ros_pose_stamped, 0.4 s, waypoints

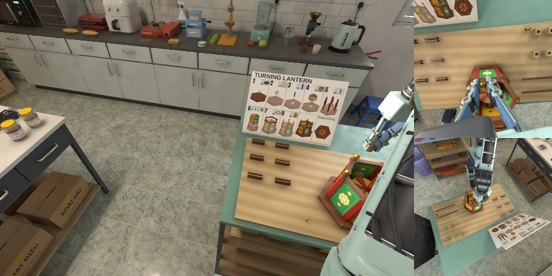R 566 -260 239, 0 1 -100, 18 -98 -1, 17. Base. Camera -1 155 720, 68 17 -71, 25 -97 0
pose: {position: {x: 0.5658, y: -0.2598, z: 0.2385}, orientation: {x: -0.996, y: -0.089, z: -0.003, w: 0.006}}
gripper: {position: 0.0169}
base: {forward: 0.0000, left: 0.0000, turn_left: 0.000}

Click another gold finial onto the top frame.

pose: {position: {x: 0.5486, y: -0.3179, z: 0.2202}, orientation: {x: -0.996, y: -0.085, z: -0.003, w: 0.006}}
gripper: {position: 0.0087}
